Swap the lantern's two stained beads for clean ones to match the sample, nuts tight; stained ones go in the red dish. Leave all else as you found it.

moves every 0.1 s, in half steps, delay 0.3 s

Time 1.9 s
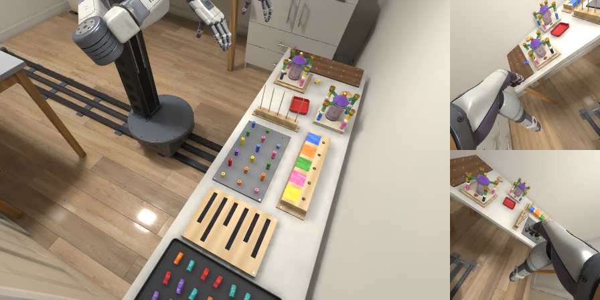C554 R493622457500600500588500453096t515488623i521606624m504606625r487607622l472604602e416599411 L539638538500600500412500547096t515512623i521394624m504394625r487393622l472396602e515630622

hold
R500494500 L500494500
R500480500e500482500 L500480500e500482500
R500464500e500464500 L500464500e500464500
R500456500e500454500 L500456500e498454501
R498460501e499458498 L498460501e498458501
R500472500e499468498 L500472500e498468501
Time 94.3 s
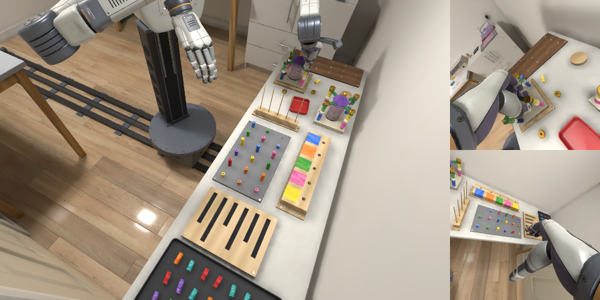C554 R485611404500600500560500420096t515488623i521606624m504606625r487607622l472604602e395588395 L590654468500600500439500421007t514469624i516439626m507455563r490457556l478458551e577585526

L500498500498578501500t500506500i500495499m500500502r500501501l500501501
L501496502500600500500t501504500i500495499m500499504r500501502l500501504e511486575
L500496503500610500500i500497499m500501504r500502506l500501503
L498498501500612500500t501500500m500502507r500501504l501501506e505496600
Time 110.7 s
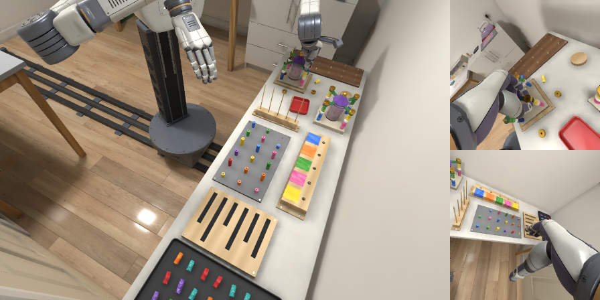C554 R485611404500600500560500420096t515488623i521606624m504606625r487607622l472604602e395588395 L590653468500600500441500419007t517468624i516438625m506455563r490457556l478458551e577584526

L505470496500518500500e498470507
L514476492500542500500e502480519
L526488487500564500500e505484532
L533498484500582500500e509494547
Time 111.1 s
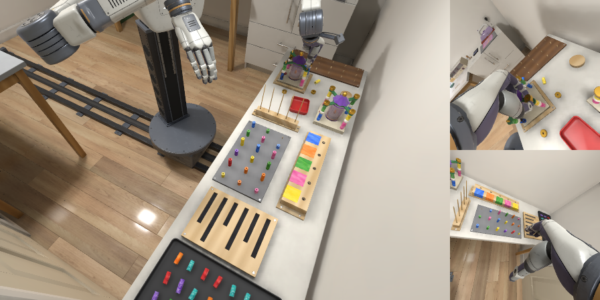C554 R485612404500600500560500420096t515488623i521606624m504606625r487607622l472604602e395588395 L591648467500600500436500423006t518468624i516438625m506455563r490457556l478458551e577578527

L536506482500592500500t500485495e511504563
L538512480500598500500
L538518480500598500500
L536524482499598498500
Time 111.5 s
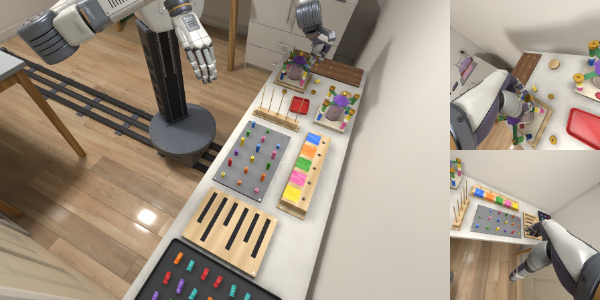C554 R485611404500600500560500420096t515488623i521606624m504606625r487607622l472604602e395588395 L597647464499600500405500469006t518468624i516438625m506455563r490457556l478458551e578577536

L536530482497598500500e502516562
L536538482497598500500
L536546482497594500500
L532556485498580501500
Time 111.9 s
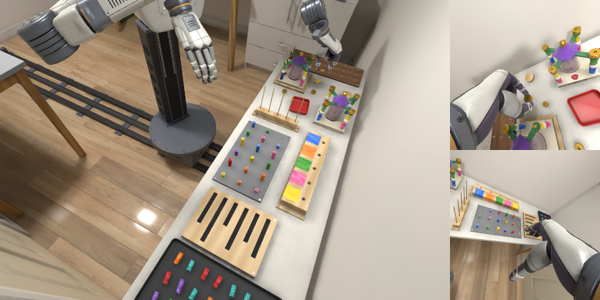C554 R485611404500600500560500420096t515488623i521606624m504606625r487607622l472604602e395588395 L605652460500600501407499538006t517468624i516438625m506455563r490457556l478458551e579580550

L527560486498566501500
L523564487497556500500
L520570490497544500500
L513568495497530500500e502534473
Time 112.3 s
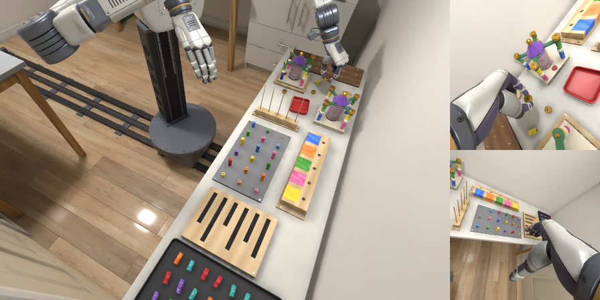C554 R485611404500600500560500420096t515488623i521606624m504606625r487607622l472604602e395588395 L611663457499600501444499583006t517468624i516438625m506455563r490457556l478458551e580585552

L508556497499516498500e500528480
L502538499e500522487
L500524500500502500500e499514493
L500514500
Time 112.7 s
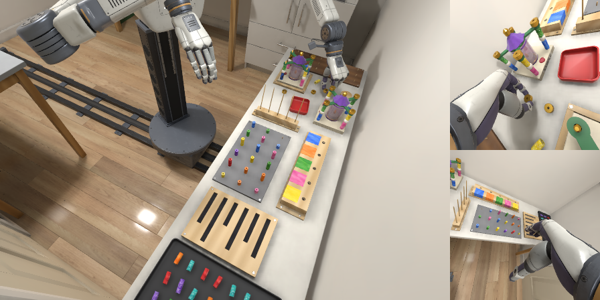C554 R485611404500600500560500420096t515488623i521606624m504606625r487607622l472604602e395588395 L614676455500600500465500594006t517468624i516438625m506455563r490457556l478458551e580592548

L500508500
hold
Lt500485495
hold
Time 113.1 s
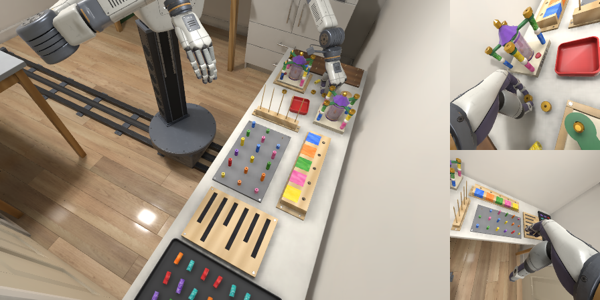C554 R485611404500600500560500420096t515488623i521606624m504606625r487607622l472604602e395588395 L614680455500600500466500594006t517468624i516438625m506455563r490457556l478458551e580595546

hold
Lt500491497i501509497
Lt500499500i500502500
Lt501502500i500498500
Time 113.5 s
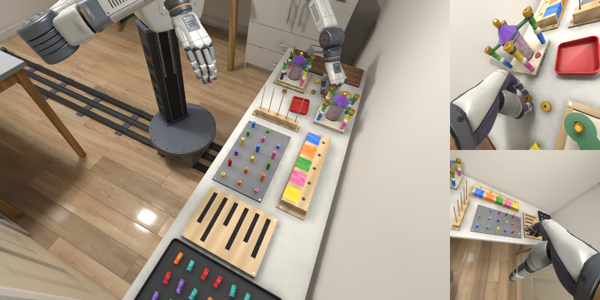C554 R485611404500600500560500420096t515488623i521606624m504606625r487607622l472604602e395588395 L614680455500600500466500594006t516468624i516438625m506455563r490457556l478458551e580595546

Lt501504500i500496500
hold
hold
Lt499501500m500501505r500502504l501502502
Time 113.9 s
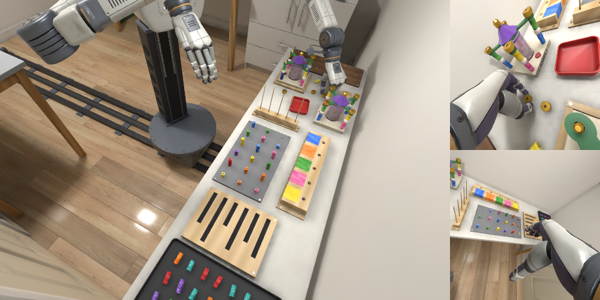C554 R485611404500600500560500420096t515488623i521606624m504606625r487607622l472604602e395588395 L614680455500600500466500594010t517471624i516436625m506455563r490457556l478458551e580595546

L500496500t499501500i499499500m500502507r500501504l501503503
L500490500m500502508r500502507l501502506
L500478500i499499500m500500506r500500504l500501505
L498468501500502500500m500499504r500500503
L498456501500506500500m500500502r500500502l500500502
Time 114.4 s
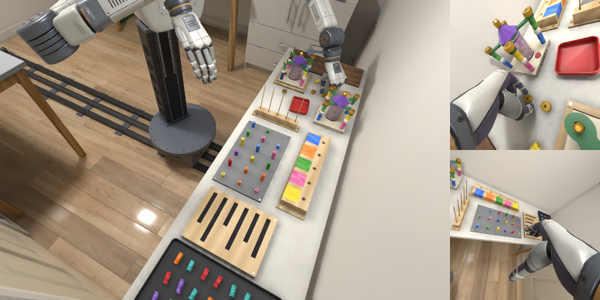C554 R485611404500600500560500420096t515488623i521606624m504606625r487607622l472604602e395588395 L614679455500600500466500594013t516473624i516433625m507457568r490458559l479461553e580594547

L498446507500514500500t499501500m500500502r500500502l500500502
L495438514500532500500
L492434522500550500500r500501501
L489436531500570500500t500500501r500501501
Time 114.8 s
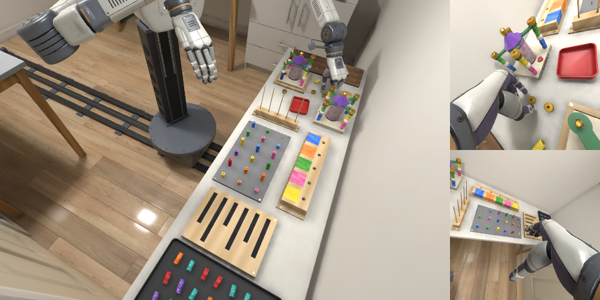C554 R485611404500600500560500420096t515488623i521606624m504606625r487607622l472604602e395588395 L614672456500600500469500595013t516473624i515432625m507457573r490459564l479461558e580592550

L486446537500586500500
L485456539500594500500
L484466541501598502500
L484476541501598502500
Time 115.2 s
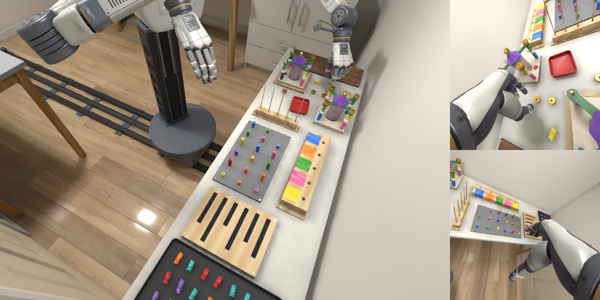C554 R485611404500600500560500420096t515488623i521606624m504606625r487607622l472604602e395588395 L612658461500600500508500600014t515474624i515432625m507457574r490460565l478461559e580593555

L484480541501598502500
L484484541503598500500e498494438
L482488542503598500500e496486442
L484490541502596499500e498482448
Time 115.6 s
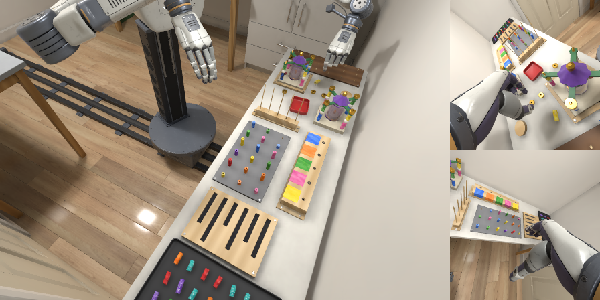C554 R485611404500600500560500420096t515488623i521606624m504606625r487607622l472604602e395588395 L609651469500600499570500571014t515474625i515432625m507457574r490460566l478461559e580595547

L484492541502598499500e497484457
L485496542503598500500
L484500541504596499500
L487506538503586498500
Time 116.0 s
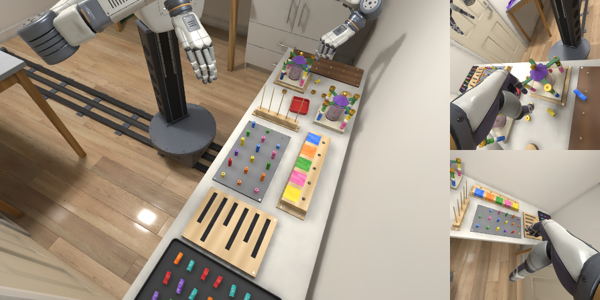C554 R485611404500600500560500420096t515488623i521606624m504606625r487607622l472604602e395588395 L605649478500600498600500509014t515474625i515432625m507457574r490460566l478461559e579592537

L489512531502574499500e501490507
L492520522503548500500e502496506
L494524512503526500500
L499524506502512499500
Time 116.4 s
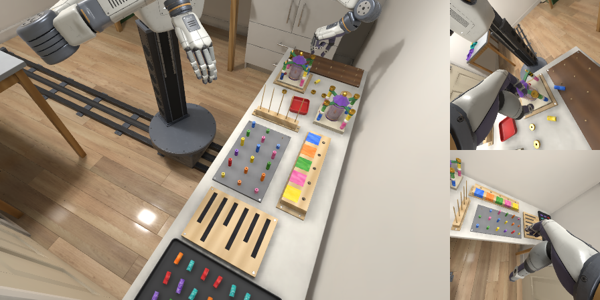C554 R485611404500600500560500420096t515488623i521606624m504606625r487607622l472604602e395588395 L602649487500600499581500442014t515474625i515432625m507457574r490460566l478461559e579590537

L503518500
L500512500
hold
hold
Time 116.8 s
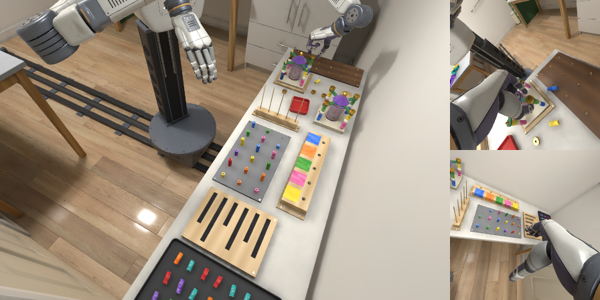C554 R485612404500600500560500420096t515488623i521606624m504606625r487607622l472604602e395588395 L601653488500600500573500432014t515474625i515432625m507457574r490460566l478461559e579591537

L500500500
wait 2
Lt500494500i500504500
hold
Lt500494500i500505500
Li500505500
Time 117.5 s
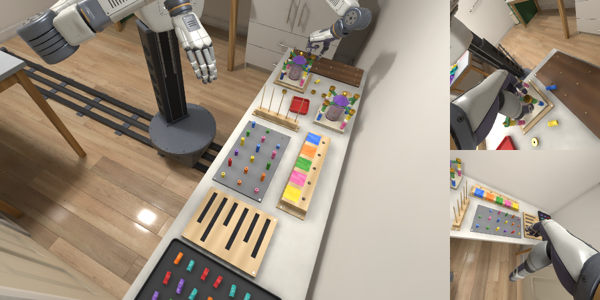C554 R485611404500600500560500420096t515488623i521606624m504606625r487607622l472604602e395588395 L601654488500600500574500432014t515474625i515432625m507457574r490460566l478461559e579592537

Lt500497499i500502500
Lt500490497i501508498m500500498r500500499l501500499
Lt501484495i502514495m500500497r500500497l501500497
Lt502482494i503516494m500500497
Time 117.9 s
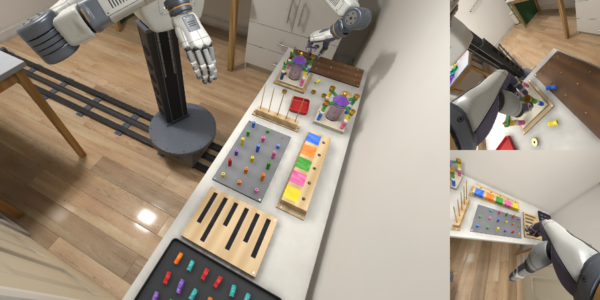C554 R485611404500600500560500420096t515488623i521606624m504606625r487607622l472604602e395588395 L601654488500600500574500432007t515469625i515436626m507457574r490460566l478461559e579592537

L500500500500490500500t502481494i503517494m500500497r500500497l501500497
L500500500500470500500m500500497r500500497l501499497
L500500500500442500500t501482494m500500497e502502522
L500500500500414500500t502482494m500500497r500500497l500500498
L500500500498394501500m500500497l500500498
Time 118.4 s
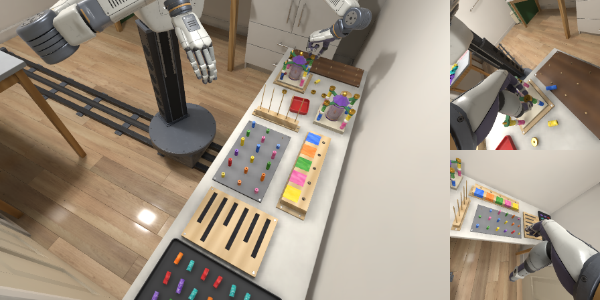C554 R485611404500600500560500420096t515488623i521606624m504606625r487607622l472604602e395588395 L601654488500600500577500436005t515467624i516437625m507457570r490460562l479461556e579592538

L500500500498386501500m500500497r500499497e503502582
L500500500500386500500
L500500500500386500500m500500497l500499499
L500500500498386501500t504482494m500499498r499499499
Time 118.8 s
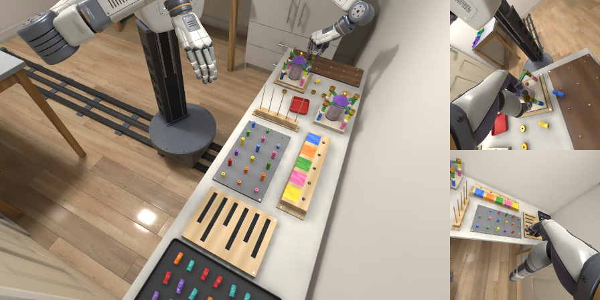C554 R485611404500600500560500420096t515488623i521606624m504606625r487607622l472604602e395588395 L601654488500600500600500495005t514467624i516437625m507457567r491460559l479460553e580593549

L500500500498384501500
L500500500500390500500e472488598
L500500500499400498500m500499499r500499499l500499499
L500500500499408498500
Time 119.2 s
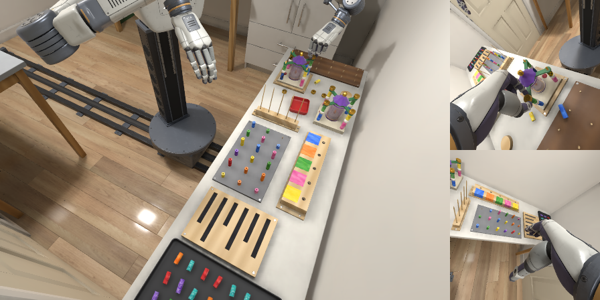C554 R485611404500600500560500420096t515488623i521606624m504606625r487607622l472604602e395588395 L601654488500600501571500570005t515467624i516437625m507456564r490459557l479459552e576593571

L501500502500416500500
L502500499500422500500
L500500500500426500500
L500500500498426501500
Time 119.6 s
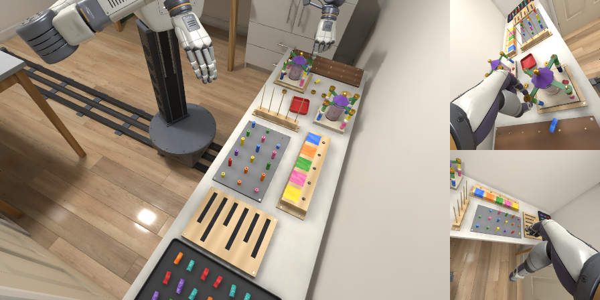C554 R485611404500600500560500420096t515488623i521606624m504606625r487607622l472604602e395588395 L601654488500600501508499600006t515467624i516437625m507455563r490458556l478458551e571591585

L500502500500424500500
L500500500500422500500
L502500499500416500500
L502500499500408500500
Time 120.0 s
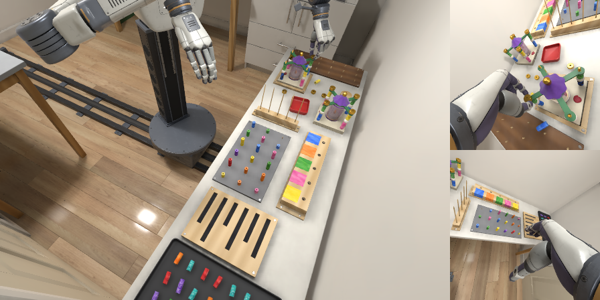C554 R485611404500600500560500420096t515488623i521606624m504606625r487607622l472604602e395588395 L601654488499600500456499590006t515467624i516437625m507455563r490458556l478458551e569591588

L503500500502400499500
L503500500502392499500
L502500499500388500500e535490402
L503500500500384500500
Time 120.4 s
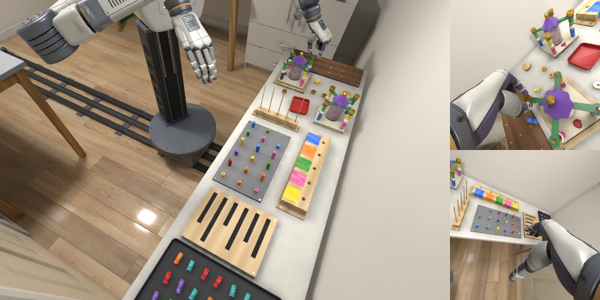C554 R485611404500600500560500420096t515488623i521606624m504606625r487607622l472604602e395588395 L601654488499600500412499547006t516467624i516437625m507455563r490458556l478458551e573592581

L503500500503384500500
L503500500503384500500e514506398
L503500500501392502500
Re501500502 L501500502501412502500e502500435
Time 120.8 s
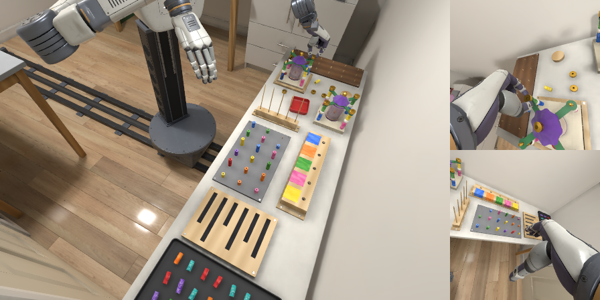C554 R485612404500600500560500420096t515488623i521606624m504606625r487607622l472604602e395588395 L601654488500600499405500469006t516468625i516438625m507455563r490458556l478458551e579592560

L501500502501436502500e501488456
L501500502501468502500
hold
hold
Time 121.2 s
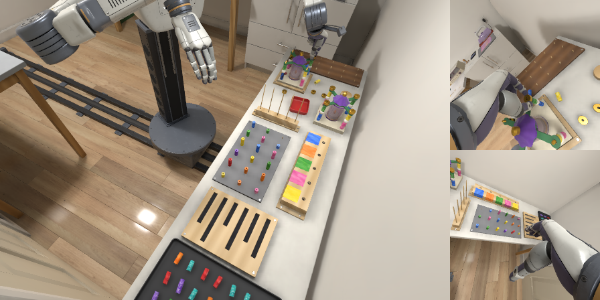C554 R485612404500600500560500420096t515488623i521606624m504606625r487607622l472604602e395588395 L601654488500600500447500415006t515468625i516438625m507455563r490458556l478458551e580592546

hold
L500500500500504500500t503484495i502514496r500499500
L500500500500514500500t501493498i501506498
L501500502500532500500t500501500i500499500r500501500
